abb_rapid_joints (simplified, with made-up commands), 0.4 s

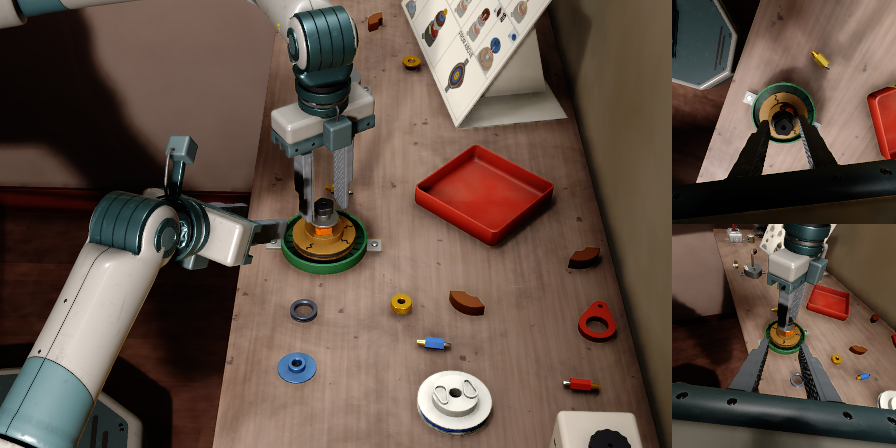R joints 55 70 -35 136 -90 58 8, 519 -206 155, 47 67 -57, 82 -58 0, 46. L joints 96 3 -84 79 -86 97 -168, 612 -89 77, 0 0 -100, 90 43 0, 44. Torso joints 591. Base. Camera 513 -1127 951, 8 75 -66, 99 -11 0
T_ROB_R: MoveAbsJ [54.5,69.8,-35.3,136.3,-90.3,58.1,8.1], v10, fine, tool0;
T_ROB_R: g_MoveTo 46.3;
T_ROB_L: MoveAbsJ [95.9,3.1,-84.1,78.9,-85.8,97.1,-167.9], v10, fine, tool0;
T_ROB_L: g_MoveTo 44.0;
Set_torso [590.5];
Set_base [0.0,0.0,0.0];

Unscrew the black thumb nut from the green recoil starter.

T_ROB_R: MoveAbsJ [54.5,69.7,-35.3,136.2,-90.3,58.1,8.1], v10, fine, tool0;
T_ROB_L: MoveAbsJ [95.9,3.0,-84.1,78.7,-85.8,97.1,-168.1], v10, fine, tool0;
T_ROB_L: g_MoveTo 1.4;
Set_base [0.1,0.0,0.0];
